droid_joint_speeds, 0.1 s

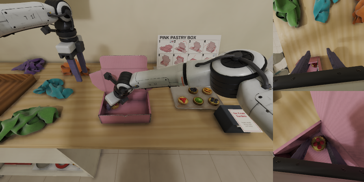R joints 93 -2 -116 71 -94 41 33, 559 128 19, 33 34 -88, 72 -69 0, 66. L joints 109 26 -115 52 -69 89 -68, 610 274 184, 1 4 -100, 100 -1 1, 64. Torso joints 372. Base. Camera 153 1 506, 73 1 -69, 1 -100 0

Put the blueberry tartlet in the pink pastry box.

[0.30, 0.22, 0.13, 0.40, 0.08, 0.17, 0.08, 0.48, -0.01, -0.01, 0.00, -0.02, 0.00, 0.00, -0.01, 0.50, -0.001, 0.000, 0.000, 0.00]
